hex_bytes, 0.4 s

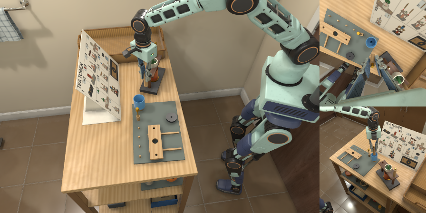R -67 760 771, 0 100 0, -76 0 65, 18. Base. Camera 969, 0 79 61, 100 0 0

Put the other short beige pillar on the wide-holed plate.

4C0A3B730800800800E94800800800
